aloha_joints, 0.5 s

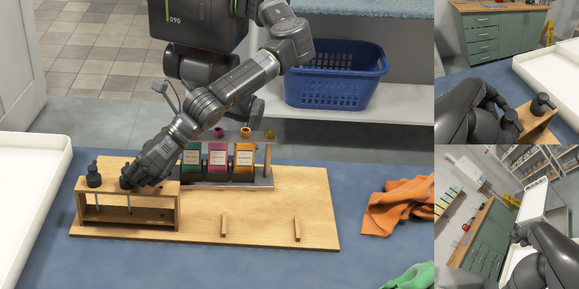R joints 118 49 -67 118 -128 93 -25, 498 -187 536, 83 53 -18, 50 -85 -17, 96, tips 15 -12 123, 21 106 124, 4 106 125, -13 107 122, -28 104 102. L joints 100 34 -113 61 124 -27 31, 700 156 159, 7 -65 -76, -100 -10 -1, 13, tips 15 -27 124, 15 -67 125, 6 -43 74, -10 -40 66, -21 -39 60. Torso joints 294. Base. Camera 1506 694 933, -75 -31 -59, -40 92 3
[1.752, 0.586, -1.964, 1.065, 2.166, -0.465, 0.538, 0.14, 0.015, -0.027, 0.124, 0.015, -0.067, 0.125, 0.006, -0.043, 0.074, -0.010, -0.040, 0.066, -0.021, -0.039, 0.060, 2.058, 0.864, -1.171, 2.059, -2.229, 1.629, -0.433, 1.00, 0.015, -0.012, 0.123, 0.021, 0.106, 0.124, 0.004, 0.106, 0.125, -0.013, 0.107, 0.122, -0.028, 0.104, 0.102, 0.294, 0.000, 0.000, 0.000]

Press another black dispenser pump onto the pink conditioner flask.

[1.751, 0.585, -1.962, 1.063, 2.167, -0.465, 0.536, 0.03, 0.014, -0.034, 0.124, 0.016, -0.058, 0.125, 0.006, -0.043, 0.074, -0.010, -0.040, 0.065, -0.021, -0.039, 0.060, 2.057, 0.864, -1.172, 2.059, -2.230, 1.628, -0.433, 1.00, 0.015, -0.012, 0.123, 0.021, 0.106, 0.124, 0.004, 0.106, 0.125, -0.013, 0.107, 0.122, -0.028, 0.104, 0.102, 0.294, 0.000, 0.000, 0.000]
